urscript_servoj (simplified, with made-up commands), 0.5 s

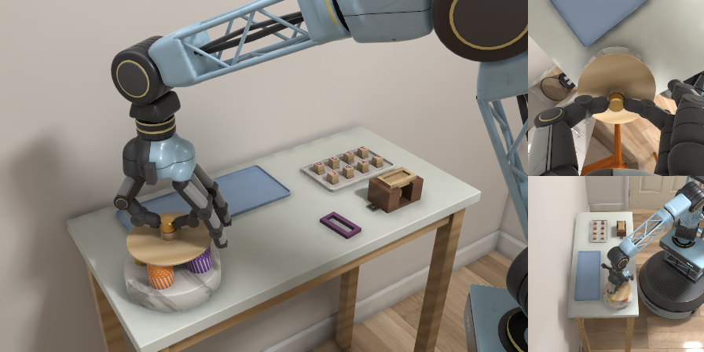R joints -26 22 -33 96 13 66 160, 700 -1 121, 0 0 -100, -99 -16 0, 22, tips 0 -24 158, 30 95 176, 0 22 161, -30 95 176. Torso joints 272. Camera 368 702 676, 19 -83 -52, -98 -22 -1
servoj([-0.4480, 0.3787, -0.5835, 1.6701, 0.2287, 1.1587, 2.7907])
rq_move(218)
set_thumb([0.000, -0.024, 0.158])
set_index([0.030, 0.095, 0.176])
set_middle([0.000, 0.022, 0.161])
set_ring([-0.030, 0.095, 0.176])
set_torso([0.272])

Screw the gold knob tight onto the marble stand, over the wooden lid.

servoj([-0.3680, 0.3632, -0.4778, 1.6671, 0.1833, 1.1548, 2.2897])
rq_move(199)
set_thumb([0.000, -0.030, 0.157])
set_index([0.030, 0.108, 0.170])
set_middle([0.000, 0.027, 0.159])
set_ring([-0.030, 0.108, 0.169])
